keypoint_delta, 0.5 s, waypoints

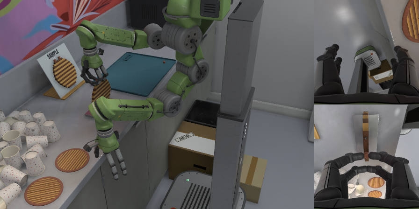R -307 767 1323, 0 100 0, 92 0 -40, 8, tips 18 -12 130, 18 12 130, -18 5 131, -18 -6 131. L -206 897 929, 0 100 0, -60 0 80, 126, tips 18 74 147, 18 -74 147, -18 -74 147, -18 74 147. Base. Camera 940, -2 56 83, 100 3 0

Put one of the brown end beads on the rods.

R500504500497500501505500498t500499500i500501500m500501500r500499500 L500500500501500500501500500 B500500500
